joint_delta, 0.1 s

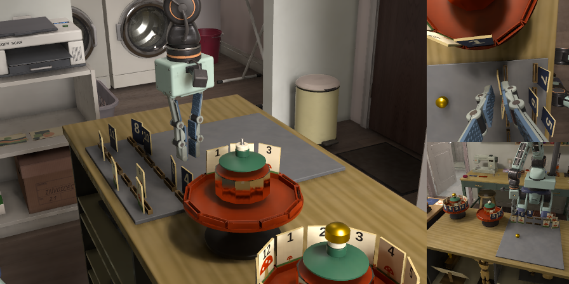R joints 11 35 -6 107 6 39 57, 490 -127 118, 0 1 -100, -98 -22 0, 16. Torso joints 400. Base. Camera 119 -1088 582, 37 84 -40, 91 -42 -3

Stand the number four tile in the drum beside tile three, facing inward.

R489512490509513481536500 B500500500
